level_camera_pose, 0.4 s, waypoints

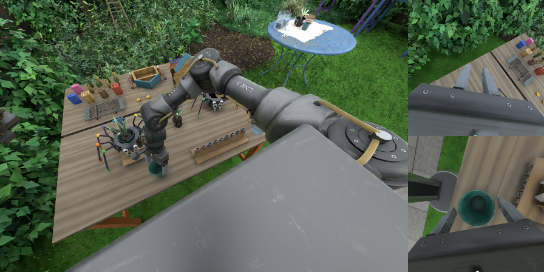R -228 627 229, -19 94 -29, -84 0 55, 94. L -620 350 221, -69 69 20, 28 0 96, 28. Base. Camera 717, 0 84 54, 100 0 0
R443657307481594471416500555094 L345587305431569520528500596028 B500500500

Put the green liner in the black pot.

R443657307481594471417500555091
